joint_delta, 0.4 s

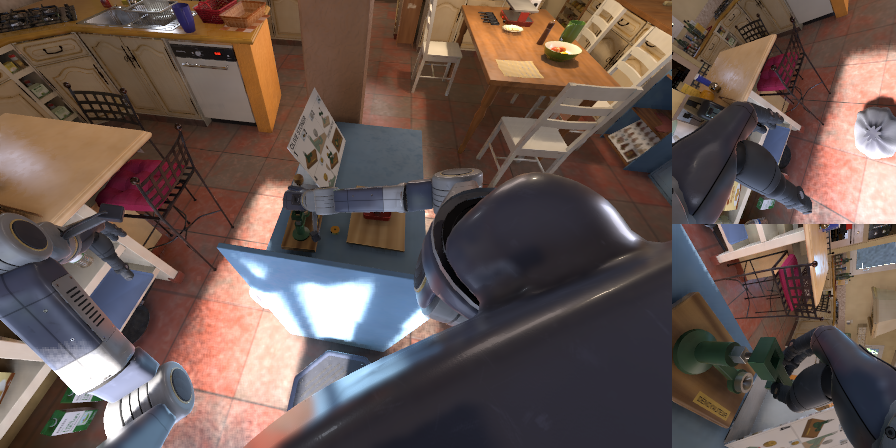R joints 55 60 -111 81 12 -28 12, 594 -246 1011, 46 -40 -79, 66 75 1, 13, tips 15 34 124, 23 61 125, 7 61 125, -10 43 56, -22 42 51. L joints 0 37 -1 102 0 -101 1, 546 189 1209, 0 0 -100, -100 0 0, 96, tips 15 12 123, 21 -106 124, 4 -106 125, -13 -107 122, -28 -104 102. Torso joints 814. Base. Head -36 56. Camera 93 -43 1663, 46 -33 -83, -58 -81 0

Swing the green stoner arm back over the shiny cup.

R502492503497493504501487t501521492i498489496m499489495r500499500l500500500 L500500500501500500500500 B500500500 E500500
